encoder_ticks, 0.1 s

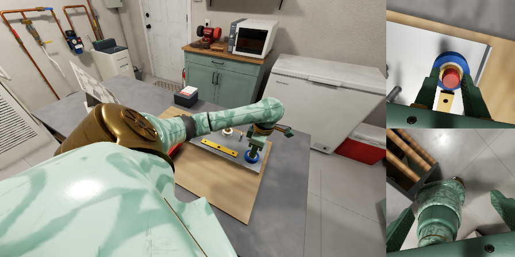R joints 79 46 -80 124 -139 117 -142, 374 -171 164, 0 0 -100, 0 -100 0, 110. L joints 42 40 -32 91 99 -131 16, 486 328 75, 1 -1 -100, -84 -54 0, 32. Torso joints 391. Base. Head 64 42. Camera 85 75 574, 32 66 -68, 90 -44 0
2948,2568,1138,3458,470,3375,430,110,2521,2504,1687,3088,3178,553,2235,32,391,0,0,2048,2775,2531

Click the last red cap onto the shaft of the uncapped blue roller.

2947,2568,1138,3457,470,3375,430,110,2524,2506,1686,3088,3184,550,2238,37,391,0,0,2048,2774,2531
